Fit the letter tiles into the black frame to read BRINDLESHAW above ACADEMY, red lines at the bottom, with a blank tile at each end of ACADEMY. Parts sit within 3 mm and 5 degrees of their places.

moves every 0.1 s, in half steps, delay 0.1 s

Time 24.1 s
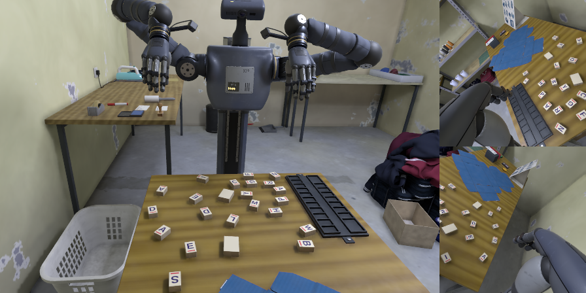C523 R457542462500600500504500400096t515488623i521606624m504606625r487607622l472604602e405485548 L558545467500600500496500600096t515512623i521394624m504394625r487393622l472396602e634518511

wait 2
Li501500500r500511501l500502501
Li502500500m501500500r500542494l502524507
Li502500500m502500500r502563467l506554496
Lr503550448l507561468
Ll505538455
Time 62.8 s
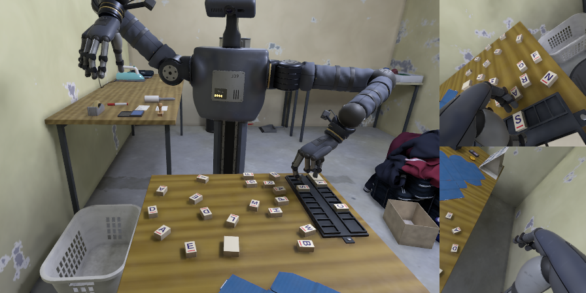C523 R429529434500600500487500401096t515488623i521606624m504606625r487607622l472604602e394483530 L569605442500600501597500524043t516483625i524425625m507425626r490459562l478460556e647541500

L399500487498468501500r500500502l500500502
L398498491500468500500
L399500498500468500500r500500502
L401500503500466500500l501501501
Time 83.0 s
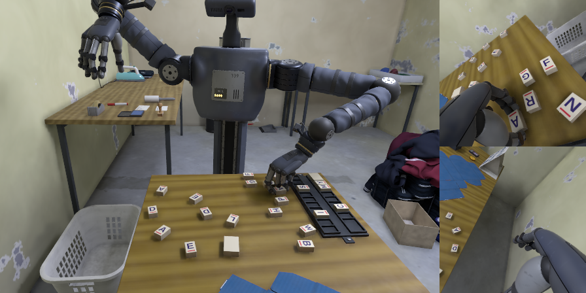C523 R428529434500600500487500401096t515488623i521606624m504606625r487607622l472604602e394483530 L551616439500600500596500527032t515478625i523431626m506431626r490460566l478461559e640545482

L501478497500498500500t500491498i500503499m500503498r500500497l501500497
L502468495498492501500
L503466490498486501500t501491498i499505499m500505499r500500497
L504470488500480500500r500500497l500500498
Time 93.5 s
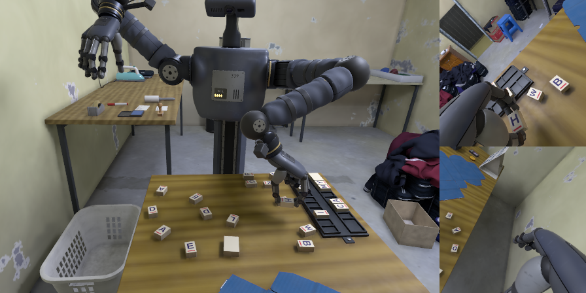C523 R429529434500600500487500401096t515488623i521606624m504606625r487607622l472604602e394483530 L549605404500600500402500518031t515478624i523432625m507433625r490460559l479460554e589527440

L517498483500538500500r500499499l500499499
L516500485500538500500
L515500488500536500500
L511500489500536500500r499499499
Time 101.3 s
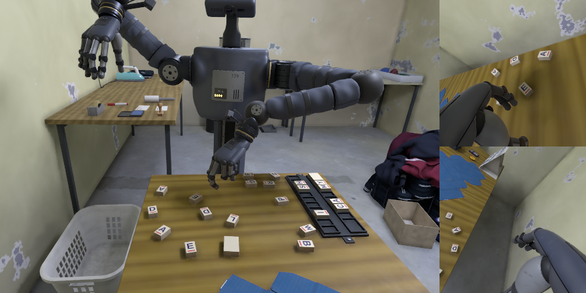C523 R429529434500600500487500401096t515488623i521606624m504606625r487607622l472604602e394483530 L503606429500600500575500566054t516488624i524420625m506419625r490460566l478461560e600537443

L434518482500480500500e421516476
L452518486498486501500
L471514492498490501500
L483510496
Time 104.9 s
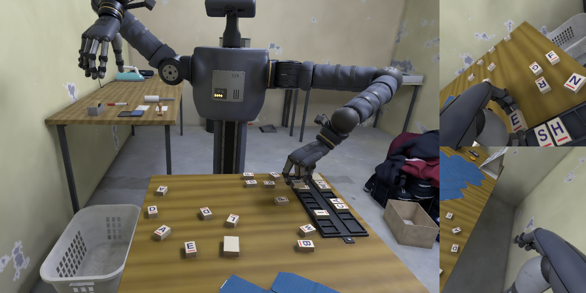C523 R429529434500600500487500401096t515488623i521606624m504606625r487607622l472604602e394483530 L564606432499600499599501516031t515478624i524432625m507432625r490458558l478459553e642537486

L531516503502510499500
L518512502500506500500
hold
L502502499
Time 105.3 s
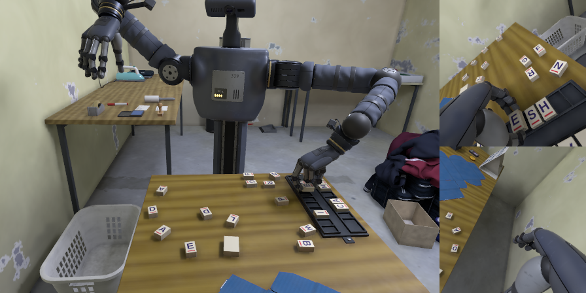C523 R429529434500600500487500401096t515488623i521606624m504606625r487607622l472604602e394483530 L570609433499600500600501509031t515478624i524432625m507432625r490458558l478459553e643538489

hold
hold
L498506501
L497510499500498500500
L499512498
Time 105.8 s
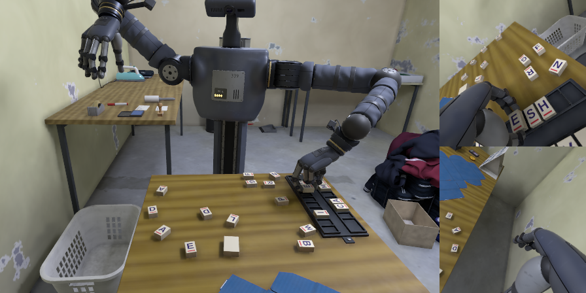C523 R429529434500600500487500401096t515488623i521606624m504606625r487607622l472604602e394483530 L570610432500600500600500509031t515478624i524432625m507432625r490458558l478459553e643539489

L500514500
L500514500
L500512500
L498508501
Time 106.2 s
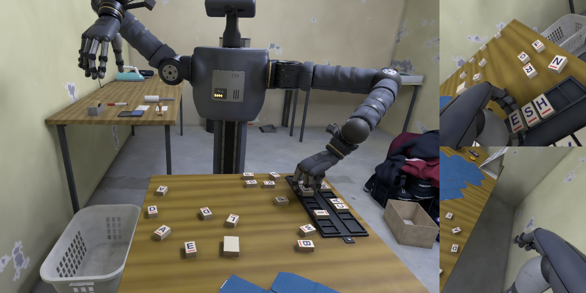C523 R429529434500600500487500401096t515488623i521606624m504606625r487607622l472604602e394483530 L570613432500600500599500510031t515478624i524432625m507432625r490458558l478459553e643539488

L501508502e500496494
hold
hold
hold
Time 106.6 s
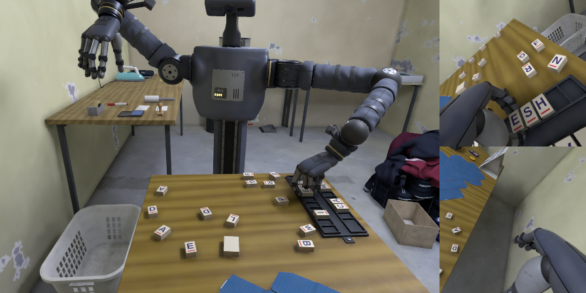C523 R428529434500600500487500401096t515488623i521606624m504606625r487607622l472604602e394482530 L570614432499600500600501510031t515478624i524432625m507432625r490458558l478459553e643538487

hold
Lt500496500i500502500m500501500
L500502500t500500499i500501500m500501500
Lt500501500i500498500m500498500
L502500499t500502500i500497500m500497500
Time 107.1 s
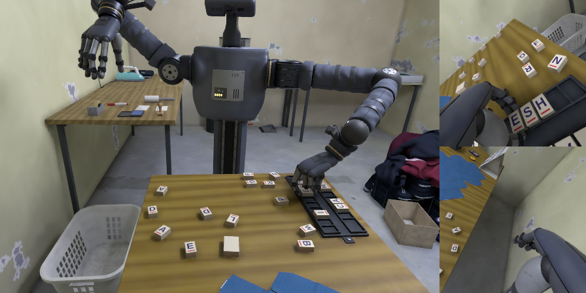C523 R428529434500600500487500401096t515488623i521606624m504606625r487607622l472604602e394482530 L570614432499600500600501510033t515480624i524432625m507432624r490458558l478459553e643539487

L503496501t500503500i500495500m500495500
L498488501t500503500
L491478499t500501500i500497500m500497500r500501502l500501501
L481470494i500498500m500497501l501502503
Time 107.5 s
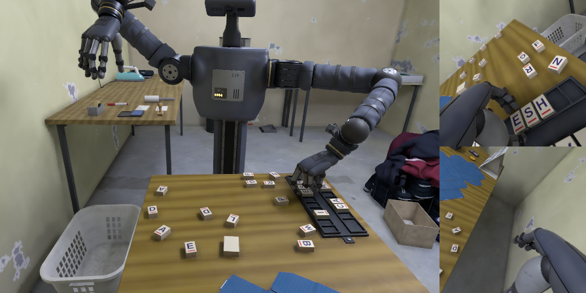C523 R429529434500600500487500401096t515488623i521606624m504606625r487607622l472604602e394482530 L570612432500600500599500510040t515483624i524427625m507427624r490458558l478459553e643538488

L462466491500498500500i500498500l500501502
L444470487500496500500r500500502l500500502
L425482483500496500500l500500502e470480443
L411492480500494500500r500500502
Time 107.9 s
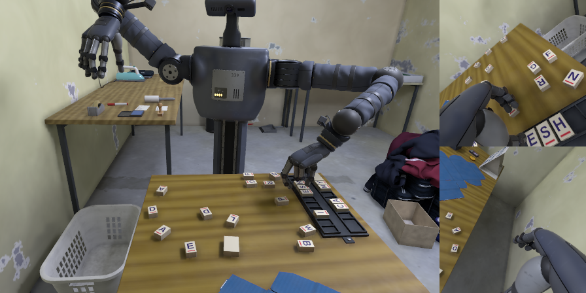C523 R429529434500600500487500401096t515488623i521606624m504606625r487607622l472604602e394482530 L560606430500600500599500512042t515482624i524425625m507425625r490459561l478460555e641537483

L404496476500494500500r500500502l500500502
L400500478500494500500r500500502
L400500478500494500500r500500502l501500502
L400500478498494501500r500500502e425480426
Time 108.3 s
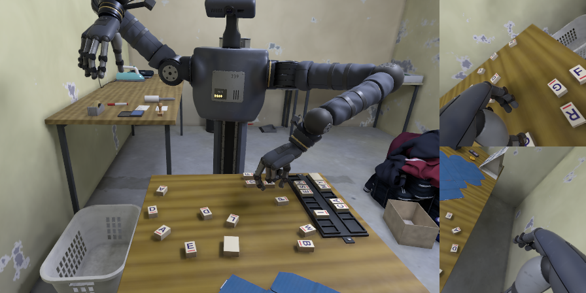C523 R428529434500600500487500401096t515488623i521606624m504606625r487607622l472604602e394483530 L538605425500600500599499516042t515482624i524425625m507425625r490459563l478460558e629532466

L399500476498494501500r500500502e418478430
L399500476500494500500l500501501e417484437
L400500478500494500500r500501501e413488445
L400500478499494503500e411490452
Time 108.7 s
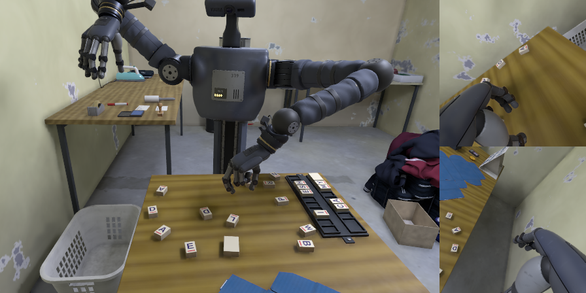C523 R428529434500600500487500401096t515488623i521606624m504606625r487607622l472604602e394483530 L516605420501600501598499521042t515482624i524425625m507425625r490459565l479461559e611529450

L402500477499494503500e410494459
L402498477498494501500e406494465
L402500477500494500500e401496471
L399500476500494500500e406504478
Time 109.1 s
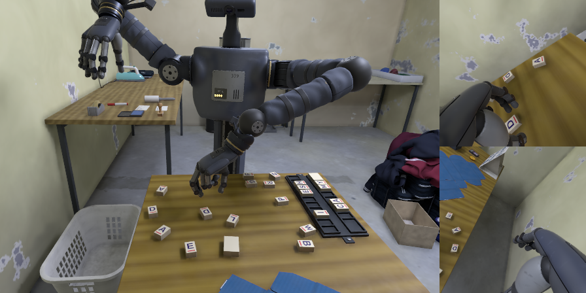C523 R429529434500600500487500401096t515488623i521606624m504606625r487607622l472604602e394483530 L494605414500600500597500525042t515482624i524425625m507425625r490460566l478461560e591527440

L399502476498494501500e404512483
L402504477498494501500e404516489
L411508478498494501500e411518495
L420512481
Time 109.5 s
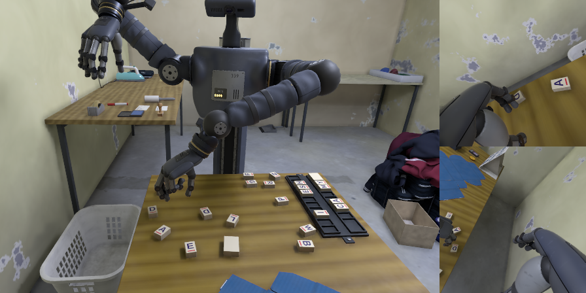C523 R428529434500600500487500401096t515488623i521606624m504606625r487607622l472604602e394483530 L471606409500600501596499529042t515482624i524425625m507425625r490460566l478461560e569529436

L437516485498496501500
L455518489
L473514491
L485510495
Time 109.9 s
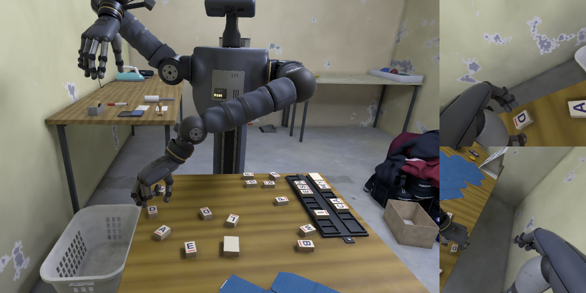C523 R428529434500600500487500401096t515488623i521606624m504606625r487607622l472604602e394483530 L459609406500600500595499531042t515482624i524425625m507425625r490460566l478461560e554535437

L495506498
hold
L502500499500498500500
hold
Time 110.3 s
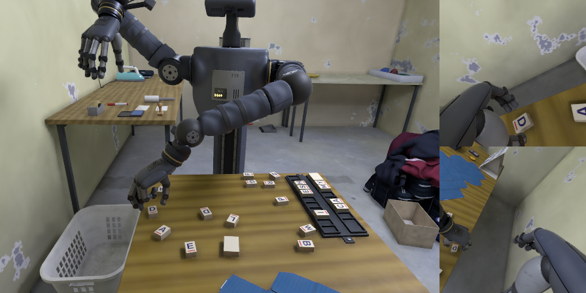C523 R428529434500600500487500401096t515488623i521606624m504606625r487607622l472604602e394483530 L457611406500600500595500532042t515482624i524425625m507425625r490460566l478461560e552537437

hold
L500510500t500496500i500504500m500504500
L500522500t500495500i500505500m500505500
L500524500t500495500i500505500m500505500
